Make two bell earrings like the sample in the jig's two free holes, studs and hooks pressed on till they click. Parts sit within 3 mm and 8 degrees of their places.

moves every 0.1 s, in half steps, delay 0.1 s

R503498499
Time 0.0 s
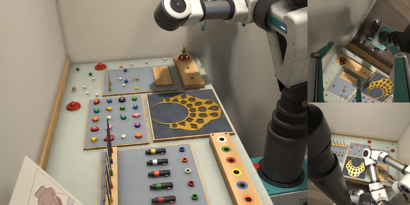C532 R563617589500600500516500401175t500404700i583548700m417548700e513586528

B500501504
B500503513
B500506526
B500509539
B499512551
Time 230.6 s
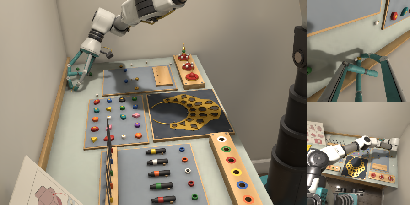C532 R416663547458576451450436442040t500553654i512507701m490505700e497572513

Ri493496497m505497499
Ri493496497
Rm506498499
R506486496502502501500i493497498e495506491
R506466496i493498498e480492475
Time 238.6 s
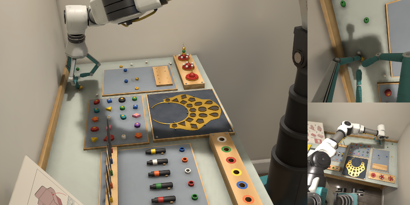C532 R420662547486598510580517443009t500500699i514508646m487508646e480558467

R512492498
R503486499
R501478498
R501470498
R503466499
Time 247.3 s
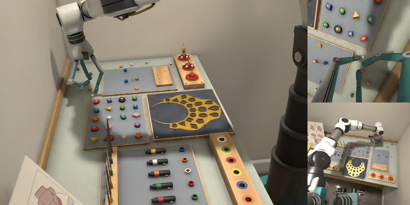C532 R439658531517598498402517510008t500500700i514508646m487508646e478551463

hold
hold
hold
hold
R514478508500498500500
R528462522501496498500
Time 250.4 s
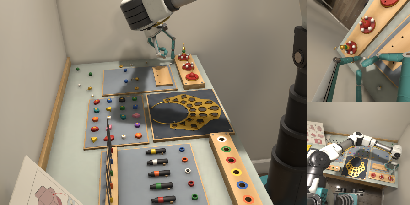C532 R515658592548587513416550478008t500500700i514508646m487508646e489573494

R506524479
R504520491
R503514499
R498506504
R493502508
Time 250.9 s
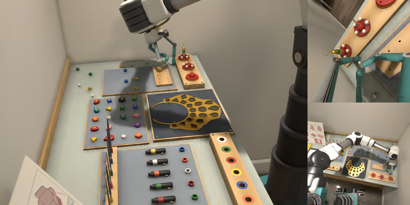C532 R515662591548587513416550478009t500501699i514508646m487508646e489574492

R487498516
R482498523e515510528
R480496522
R480496518
R480496511
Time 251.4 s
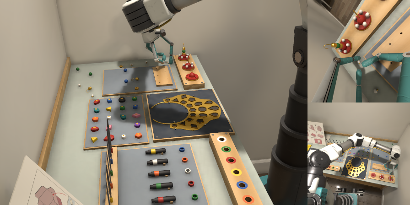C532 R511662595548586513416550478009t500501699i514508646m487508646e491575497

R486496507
R495492502
R500486500
R503478497
R503472497
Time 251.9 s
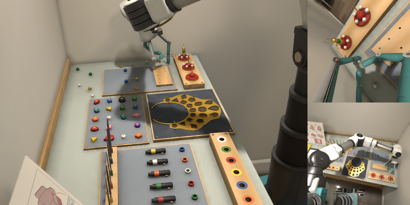C532 R510661596548587513416550478009t500501699i514508646m487508646e491575498

R503468497
R503470499
R503478499
hold
hold
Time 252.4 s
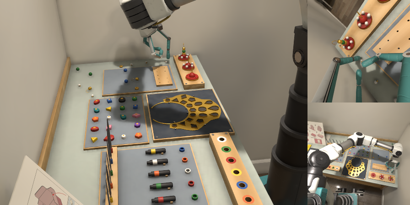C532 R510656596548587513416550478009t500501699i514508646m487508646e490573497

hold
hold
R504488502500492500500
R504480506500484500500
R505480513500474500500
R505486519500470500500
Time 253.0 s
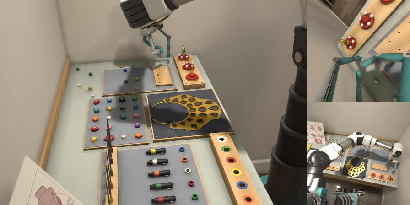C532 R510654597547587517418550472009t500501699i514508646m487508646e489572495

R505502519500476500500
R503516514
R504518506
Re507514505
hold
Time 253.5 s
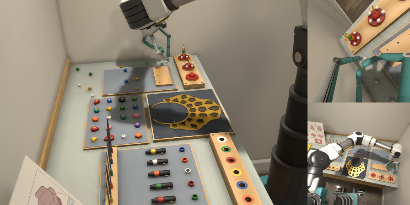C532 R510656600545587521422550463009t500501699i514508646m487508646e489573495

R503498499
hold
hold
R510506496
R516516493
R516524493
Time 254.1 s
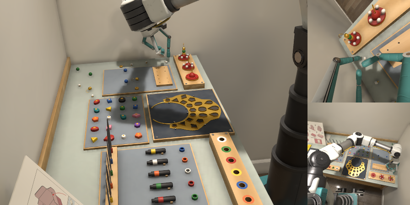C532 R511658600545587521422550463009t500501699i514508646m487508646e490574495

R510524496
R506520496
R503512497
R499506497
R493500495
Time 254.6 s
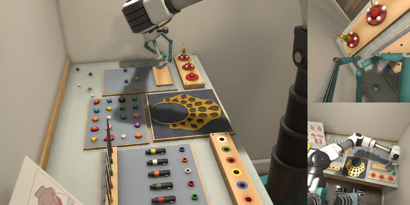C532 R512661599545586521422550463009t500501699i514508646m487508646e490575495

R488498493
R484496491
R486496492
R489496495
R497492497
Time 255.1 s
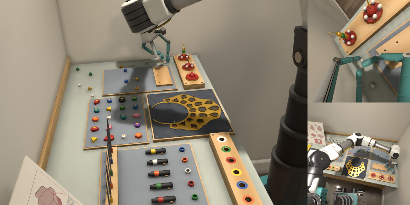C532 R509662598545586521422550463009t500501699i514508646m487508646e490575494

R503488499
R504478500
R504472500
R496468505
R490470509
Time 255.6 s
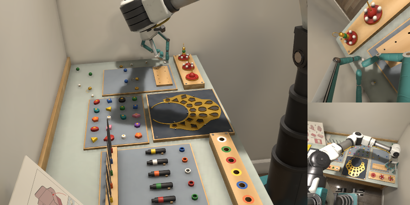C532 R509658599545587521422550463009t500501699i514508646m487508646e489573494

R488476508
hold
hold
hold
hold
R505478493498500504500
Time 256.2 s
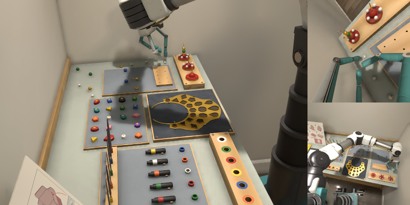C532 R507655600545586521422550463009t500501699i514508646m487508646e489572495

R507458483496500509500e489486485
R510438465490500520500e480472470
R512430451487500527500
R513430443485500531500
R513436443486500529500
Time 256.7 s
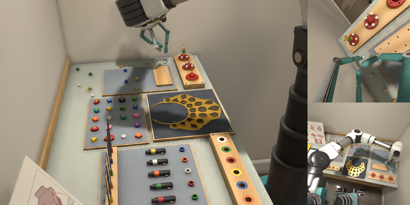C532 R508645593534593516416537461009t500501699i514508646m487508646e485566490

R510448448488500523500
R509460456491500518500
R507474473
hold
hold
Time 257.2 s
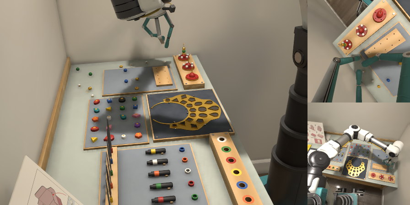C532 R508638585522597511412525459009t500501699i514508646m487508646e483562486

hold
hold
Rt500495502i502501505m498501505
Rt500471508i513508528m487507528
Rt500438507i539522548m461522548
Rt500422498i555532542m445531542
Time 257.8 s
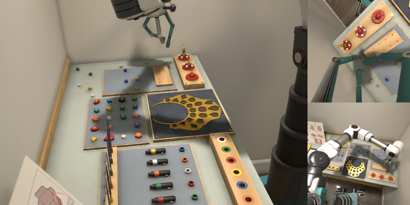C532 R508638585522597510412525459038t500479706i524514668m477514668e483562486

Rt500439492i545526521m455526521
Ri528516504m472516504
hold
Rt500498499m495503499
hold
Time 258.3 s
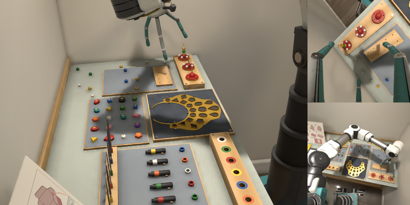C532 R508638585523597510412525459175t500404700i584548700m417548700e483562486

R493498491500496500500
R473500476497490501500
R446504457495480502500
R418508436490466503500
R400512422486452503500
R388512413483440504500
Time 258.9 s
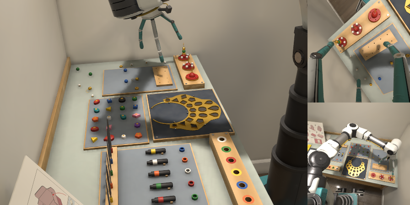C532 R496640576520598509420522444175t500404699i584548700m416548700e480558478

R385512412483432506500
R386512410482428508500
R387512411484424508500
R388510413485422509500
R388512413485422509500
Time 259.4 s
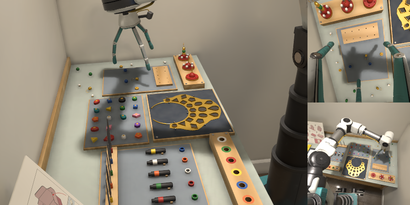C532 R475643560513599506453512413175t500404699i584548700m416548700e478550465

R387512413487424512500
R387514413489426511500
R385514412491430511500
R390520414492438510500
R402528423494450509500
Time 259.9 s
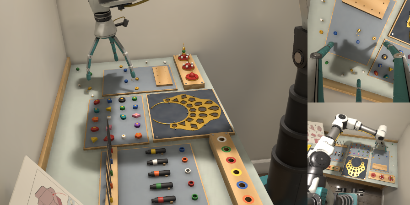C532 R448647540503600502507502400175t500404699i584548700m416548700e478544457

R425536441495464507500
R454544464498478506500
R482540482498488504500
hold
hold
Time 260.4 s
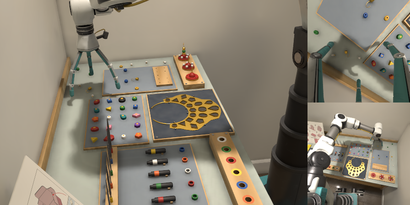C532 R438654532501600500524500403175t500404699i584548700m416548700e478545457

R503500499
hold
hold
Rt500504499i498499498m503498499
Rt500512502i491495502m510494502
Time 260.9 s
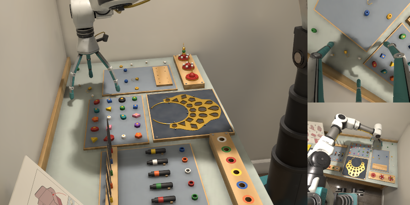C532 R437655532500600500525500403175t500404699i583548700m417548700e478546457

Rt500527506i476487506m524486506
Rt500527505i476487506m524487506
Rt500527503i476486504m524486504
Rt500527501i476486502m524486502
Rt500527499i476486500m524486500
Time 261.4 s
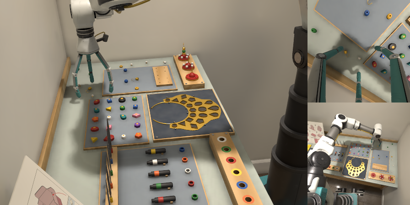C532 R437655532500600500525500403094t500448706i547527707m453527706e478546457

Rt500527497i478487498m523487498
Rt500521496i484490497m516491497
Rt500515495i488493496m512493496
Rt500508497i491495496m509495496
Ri493496496m506496496
